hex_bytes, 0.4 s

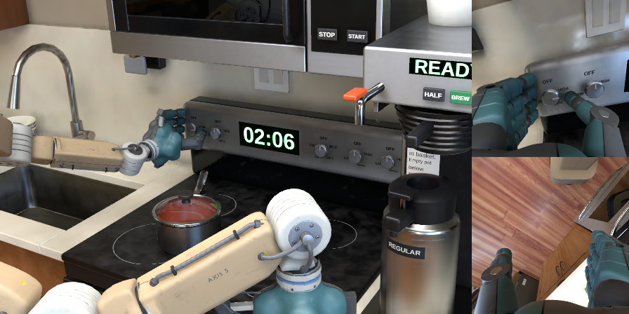R 58 662 754, 0 100 0, -3 0 100, 156, tips 0 -96 181, 43 93 184, 14 93 184, -14 93 184, -43 93 184. L -179 660 1902, 55 1 84, 82 20 -54, 56, tips 0 43 181, 43 -39 184, 14 -39 184, -14 -39 184, -43 -39 184. Camera 848, -2 37 93, 100 5 0

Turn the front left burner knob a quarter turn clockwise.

7FB8048028008008000008008008008008008008008008008008008008008008008297F76D4800800800A35800800800800800800800800800800800800800800800
